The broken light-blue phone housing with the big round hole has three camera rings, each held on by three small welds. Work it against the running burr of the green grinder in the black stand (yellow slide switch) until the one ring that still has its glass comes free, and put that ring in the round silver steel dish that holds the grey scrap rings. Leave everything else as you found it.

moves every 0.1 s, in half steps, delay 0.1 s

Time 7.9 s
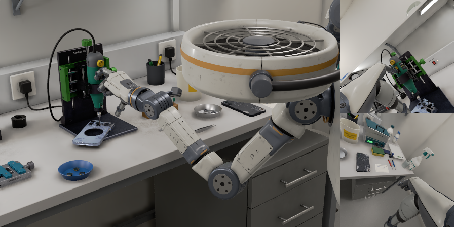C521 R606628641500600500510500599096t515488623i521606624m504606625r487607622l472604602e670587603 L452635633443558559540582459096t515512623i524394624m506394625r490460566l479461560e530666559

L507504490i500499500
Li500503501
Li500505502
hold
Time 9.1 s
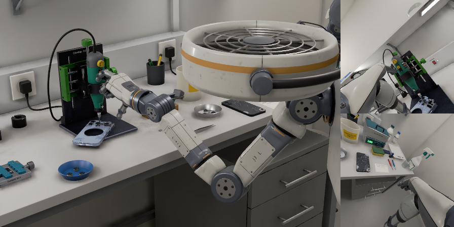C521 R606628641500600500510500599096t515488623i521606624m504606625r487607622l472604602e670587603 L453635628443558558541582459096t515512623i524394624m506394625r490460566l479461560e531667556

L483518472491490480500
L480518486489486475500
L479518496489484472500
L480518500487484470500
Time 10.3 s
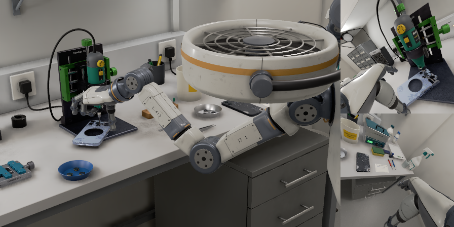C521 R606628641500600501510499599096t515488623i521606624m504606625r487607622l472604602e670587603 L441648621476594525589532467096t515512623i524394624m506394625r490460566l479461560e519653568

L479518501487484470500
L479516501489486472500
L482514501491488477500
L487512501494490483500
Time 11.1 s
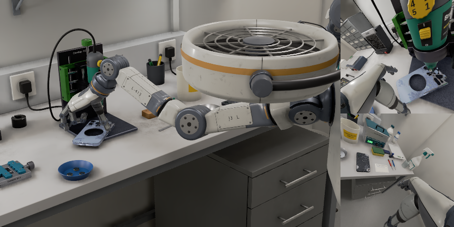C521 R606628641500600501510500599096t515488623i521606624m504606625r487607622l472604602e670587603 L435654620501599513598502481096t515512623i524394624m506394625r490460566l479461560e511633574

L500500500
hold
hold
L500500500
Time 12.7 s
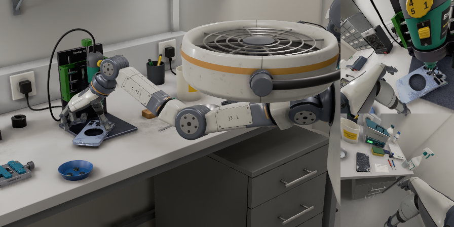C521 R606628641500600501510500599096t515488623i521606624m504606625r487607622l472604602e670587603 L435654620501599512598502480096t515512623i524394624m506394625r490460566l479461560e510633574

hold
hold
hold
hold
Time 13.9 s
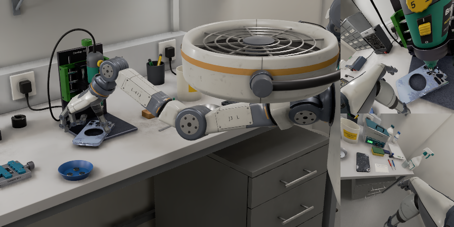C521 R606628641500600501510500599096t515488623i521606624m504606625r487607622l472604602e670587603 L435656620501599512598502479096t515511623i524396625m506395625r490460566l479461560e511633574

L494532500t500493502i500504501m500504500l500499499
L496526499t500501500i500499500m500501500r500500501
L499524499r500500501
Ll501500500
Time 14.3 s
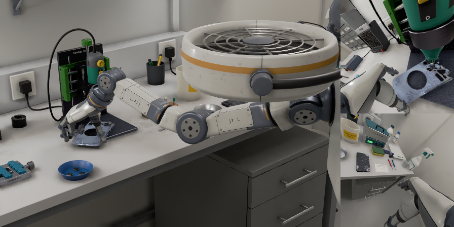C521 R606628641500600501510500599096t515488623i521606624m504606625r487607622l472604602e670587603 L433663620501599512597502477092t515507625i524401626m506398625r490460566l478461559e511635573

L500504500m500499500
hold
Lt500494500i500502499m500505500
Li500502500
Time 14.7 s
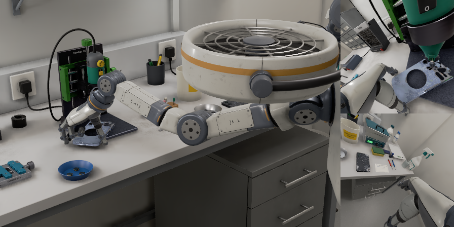C521 R606628641500600501510500599096t515488623i521606624m504606625r487607622l472604602e670587603 L434664620501599512597502477096t515509624i524399626m506397625r490460566l479461559e512636573

Lt500495500i500501499m500505500
Lt500495500m500505500
Lt500494500i500496498m500505500
Lt500494500m500505500
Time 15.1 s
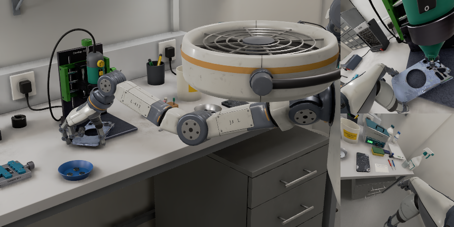C521 R606628641500600501510500599096t515488623i521606624m504606625r487607622l472604602e670587603 L434664620501599512597502477082t515502624i523405627m506405625r490460566l479461559e512636573

Lt500501500i500492498m500505500
Lt500496500i500494498m500501500
Lt500487501i500499500m500505500r500500498l500500499
Lt501477500i500506501m500508499r500500497l500500497
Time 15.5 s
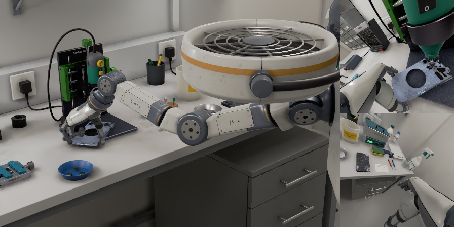C521 R606628641500600501510500599096t515488623i521606624m504606625r487607622l472604602e670587603 L434664620501599512597502477082t515500624i523399626m506407625r490460566l479461559e512636573

Lt501478500i500508502m500511499
Li500507501m500514499r500500497
Lt500481499m500517499r500500497l501499498
Lm500516499l501499498
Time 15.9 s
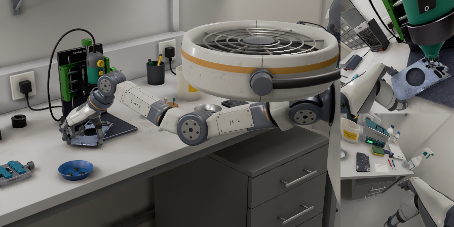C521 R606628641500600501510500599096t515488623i521606624m504606625r487607622l472604602e670587603 L434664620501599512597502477076t516495625i523403627m506405625r490460563l479461556e512636573

Lt500480499r500500497l501499498
Ll500500498
Lr500499497l500500498
hold
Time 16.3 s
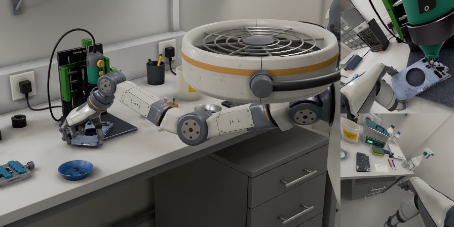C521 R606628641500600501510500599096t515488623i521606624m504606625r487607622l472604602e670587603 L434664620501599512597502477076t516496625i523404627m506405625r490460560l479460554e512636573

Lr500499498l500499498
hold
Lr500499498
hold
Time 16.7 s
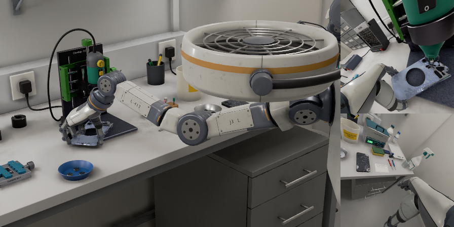C521 R606628641500600501510500599096t515488623i521606624m504606625r487607622l472604602e670587603 L434664620501599512597502477076t516496625i523404627m506405625r490459557l479459552e512636573

hold
Lt499480499r499499499
hold
hold
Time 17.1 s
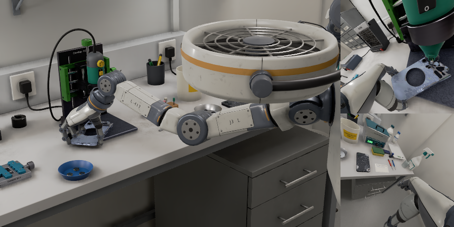C521 R606628641500600501510500599096t515488623i521606624m504606625r487607622l472604602e670587603 L434664620501599512597502477076t515496625i523404627m506405625r490458556l478459551e512636573

hold
hold
hold
hold
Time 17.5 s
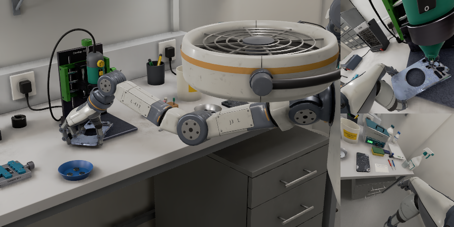C521 R606628641500600501510500599096t515488623i521606624m504606625r487607622l472604602e670587603 L434664620501599512597502477076t515496625i523404627m506405625r490458556l478459551e512636573

hold
hold
hold
hold
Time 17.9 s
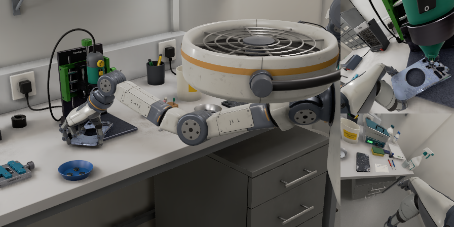C521 R606628641500600501510500599096t515488623i521606624m504606625r487607622l472604602e670587603 L434664620501599512597502477076t515496625i523404627m506405625r490458556l478459551e512636573

hold
hold
hold
hold
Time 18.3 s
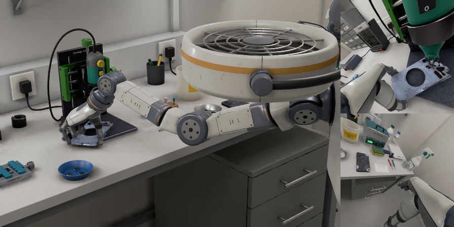C521 R606628641500600501510500599096t515488623i521606624m504606625r487607622l472604602e670587603 L434664620501599512597502477076t515496625i523404627m506405625r490458556l478459551e512636573

hold
hold
hold
hold
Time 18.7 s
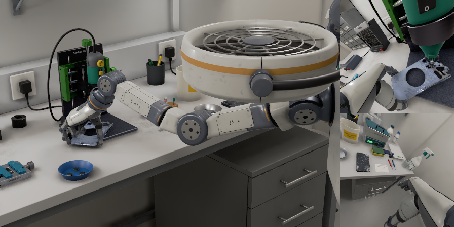C521 R606628641500600501510500599096t515488623i521606624m504606625r487607622l472604602e670587603 L434664620501599512597502477076t515496625i523404627m506405625r490458556l478459551e512636573

hold
hold
hold
hold
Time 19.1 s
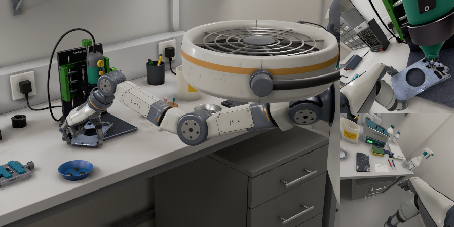C521 R606628641500600501510500599096t515488623i521606624m504606625r487607622l472604602e670587603 L434664620501599512597502477076t515496625i523404627m506405625r490458556l478459551e512636573

hold
hold
hold
hold
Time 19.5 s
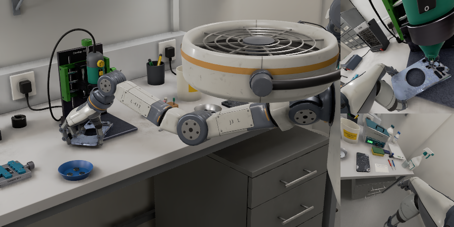C521 R606628641500600501510500599096t515488623i521606624m504606625r487607622l472604602e670587603 L434664620501599512597502477076t515496625i523404627m506405625r490458556l478459551e512636573

hold
hold
hold
hold
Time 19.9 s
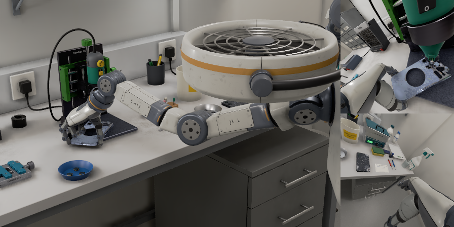C521 R606628641500600501510500599096t515488623i521606624m504606625r487607622l472604602e670587603 L434664620501599512597502477076t515496625i523404627m506405625r490458556l478459551e512636573

hold
hold
hold
hold
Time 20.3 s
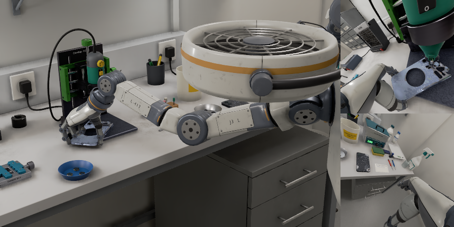C521 R606628641500600501510500599096t515488623i521606624m504606625r487607622l472604602e670587603 L434664620501599512597502477076t515496625i523404627m506405625r490458556l478459551e512636573

hold
hold
hold
hold
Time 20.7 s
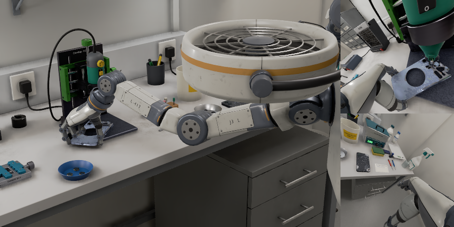C521 R606628641500600501510500599096t515488623i521606624m504606625r487607622l472604602e670587603 L434664620501599512597502477076t515496625i523404627m506405625r490458556l478459551e512636573

hold
hold
hold
hold
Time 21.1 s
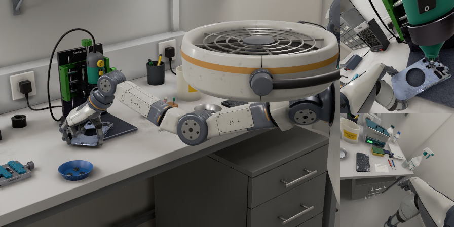C521 R606628641500600501510500599096t515488623i521606624m504606625r487607622l472604602e670587603 L434664620501599512597502477076t515496625i523404627m506405625r490458556l478459551e512636573

hold
hold
hold
hold
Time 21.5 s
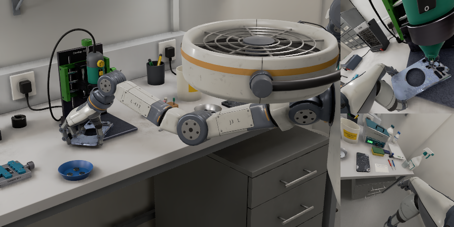C521 R606628641500600501510500599096t515488623i521606624m504606625r487607622l472604602e670587603 L434664620501599512597502477076t515496625i523404627m506405625r490458556l478459551e512636573

hold
hold
hold
hold
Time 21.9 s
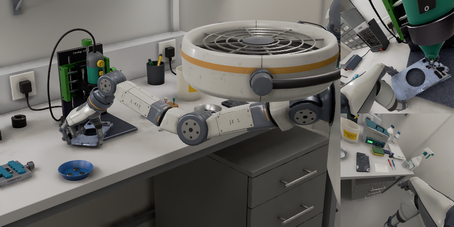C521 R606628641500600501510500599096t515488623i521606624m504606625r487607622l472604602e670587603 L434664620501599512597502477076t515496625i523404627m506405625r490458556l478459551e512636573

hold
hold
hold
hold
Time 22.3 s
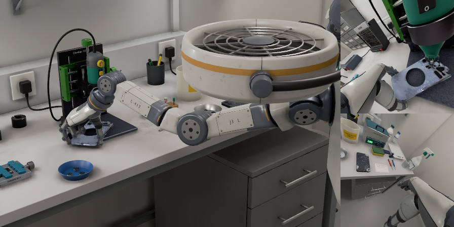C521 R606628641500600501510500599096t515488623i521606624m504606625r487607622l472604602e670587603 L434664620501599512597502477076t515496625i523404627m506405625r490458556l478459551e512636573

hold
hold
hold
hold
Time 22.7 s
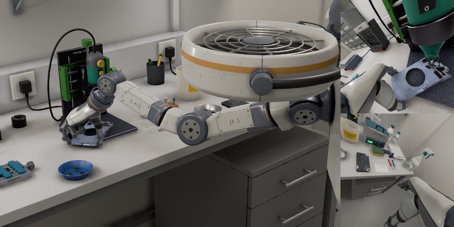C521 R606628641500600501510500599096t515488623i521606624m504606625r487607622l472604602e670587603 L434664620501599512597502477076t515496625i523404627m506405625r490458556l478459551e512636573

hold
hold
hold
hold
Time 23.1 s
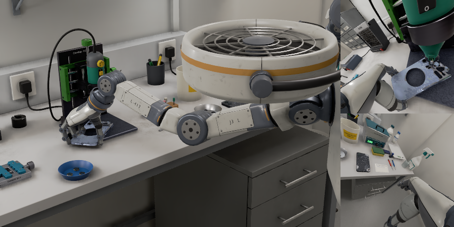C521 R606628641500600501510500599096t515488623i521606624m504606625r487607622l472604602e670587603 L434664620501599512597502477076t515496625i523404627m506405625r490458556l478459551e512636573

hold
hold
hold
hold
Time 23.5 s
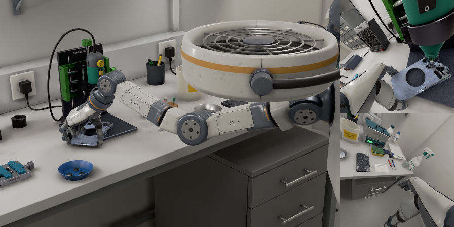C521 R606628641500600501510500599096t515488623i521606624m504606625r487607622l472604602e670587603 L434664620501599512597502477076t515496625i523404627m506405625r490458556l478459551e512636573

hold
hold
hold
hold
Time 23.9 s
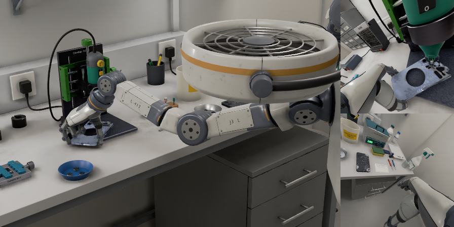C521 R606628641500600501510500599096t515488623i521606624m504606625r487607622l472604602e670587603 L434664620501599512597502477076t515496625i523404627m506405625r490458556l478459551e512636573

hold
hold
hold
hold
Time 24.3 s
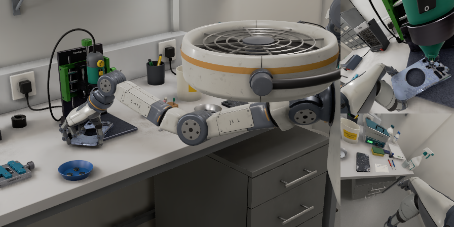C521 R606628641500600501510500599096t515488623i521606624m504606625r487607622l472604602e670587603 L434664620501599512597502477076t515496625i523404627m506405625r490458556l478459551e512636573

hold
hold
hold
hold
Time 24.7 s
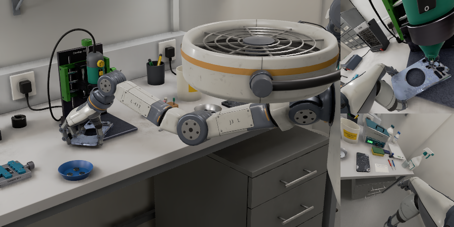C521 R606628641500600501510500599096t515488623i521606624m504606625r487607622l472604602e670587603 L434664620501599512597502477076t515496625i523404627m506405625r490458556l478459551e512636573

hold
hold
hold
hold
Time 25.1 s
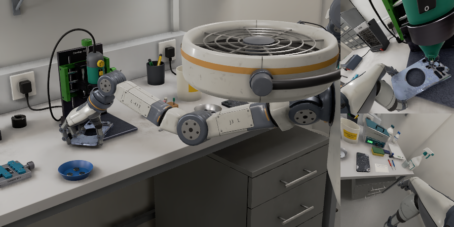C521 R606628641500600501510500599096t515488623i521606624m504606625r487607622l472604602e670587603 L434664620501599512597502477076t515496625i523404627m506405625r490458556l478459551e512636573

hold
hold
hold
hold
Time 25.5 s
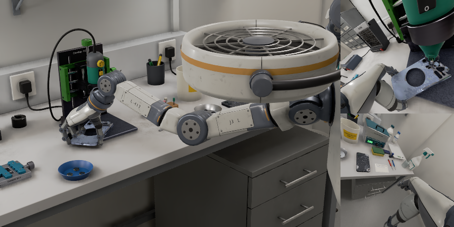C521 R606628641500600501510500599096t515488623i521606624m504606625r487607622l472604602e670587603 L434664620501599512597502477076t515496625i523404627m506405625r490458556l478459551e512636573

hold
hold
hold
hold
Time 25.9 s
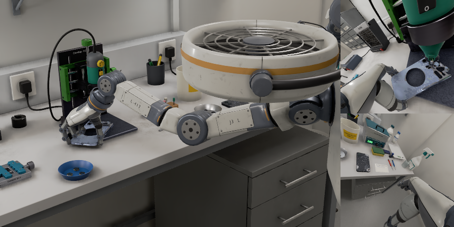C521 R606628641500600501510500599096t515488623i521606624m504606625r487607622l472604602e670587603 L434664620501599512597502477076t515496625i523404627m506405625r490458556l478459551e512636573

hold
hold
hold
hold
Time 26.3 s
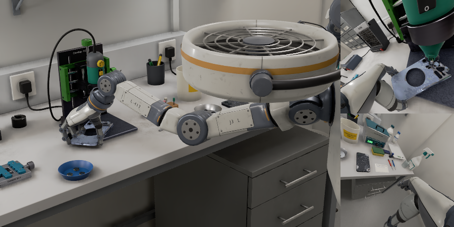C521 R606628641500600501510500599096t515488623i521606624m504606625r487607622l472604602e670587603 L434664620501599512597502477076t515496625i523404627m506405625r490458556l478459551e512636573

Lt501480499i499504501m501516499r500499500
hold
hold
hold
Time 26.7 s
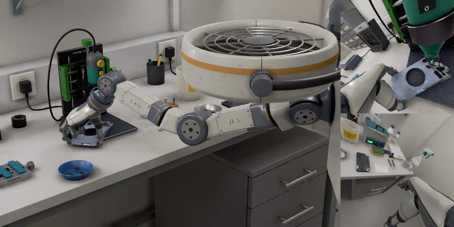C521 R606628641500600501510500599096t515488623i521606624m504606625r487607622l472604602e670587603 L434664620501599512597502477076t515496625i523404627m507405625r490457556l478459551e512636573

hold
hold
hold
hold
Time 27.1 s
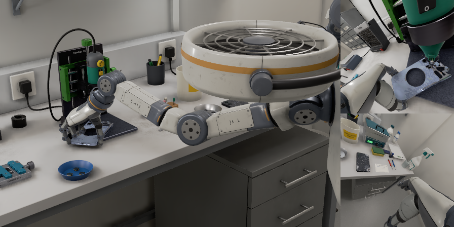C521 R606628641500600501510500599096t515488623i521606624m504606625r487607622l472604602e670587603 L434664620501599512597502477076t516496625i523404627m507405625r490457556l478459551e512636573

hold
hold
hold
hold
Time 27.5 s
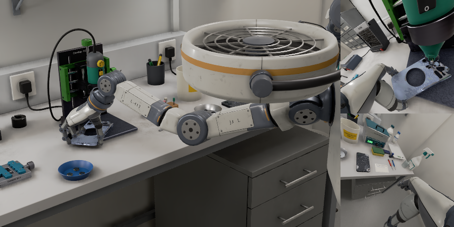C521 R606628641500600501510500599096t515488623i521606624m504606625r487607622l472604602e670587603 L434664620501599512597502477076t516496625i523404627m507405625r490457556l478459551e512636573

hold
hold
hold
hold
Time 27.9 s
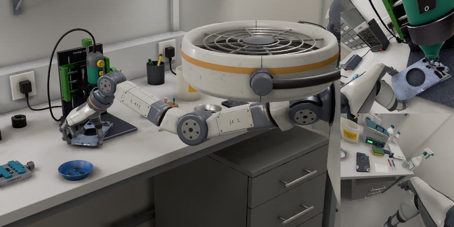C521 R606628641500600501510500599096t515488623i521606624m504606625r487607622l472604602e670587603 L434664620501599512597502477076t516496625i523404627m507405625r490457556l478459551e512636573

hold
hold
hold
hold
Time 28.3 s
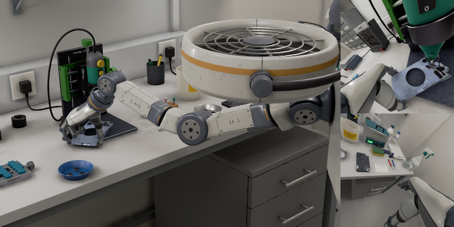C521 R606628641500600501510500599096t515488623i521606624m504606625r487607622l472604602e670587603 L434664620501599512597502477076t516496625i523404627m507405625r490457556l478459551e512636573

hold
hold
Lt499481499m500516500
hold
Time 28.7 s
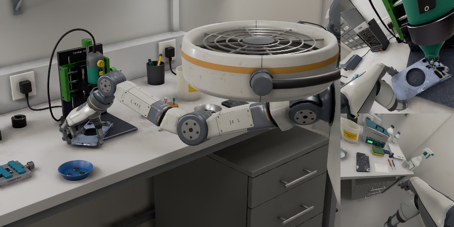C521 R606628641500600501510500599096t515488623i521606624m504606625r487607622l472604602e670587603 L434664620501599512597502477076t516496625i523404627m507405625r490457556l478459551e512636573

hold
hold
L499498501496504501500
L497498503492506503500
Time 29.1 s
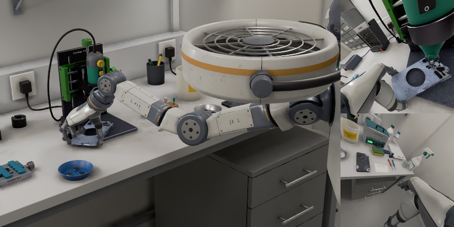C521 R606628641500600501510500599096t515488623i521606624m504606625r487607622l472604602e670587603 L434664620501599512597502477076t515496625i523404627m506406626r490457556l478459551e512636573

L496498501
L496500499497504500500
L496500499500506500500
L496500499
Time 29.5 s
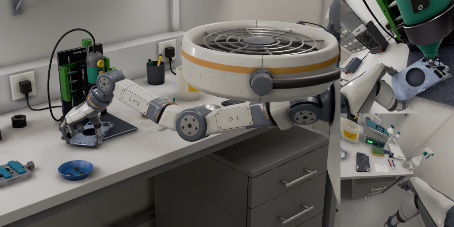C521 R606628641500600501510500599096t515488623i521606624m504606625r487607622l472604602e670587603 L433664620500600508596502473076t515496625i523404627m506406626r490457556l478459551e511634574

L493500496500502500500
L493500493500502500500
L500502492504502499500
L507504493508500497500
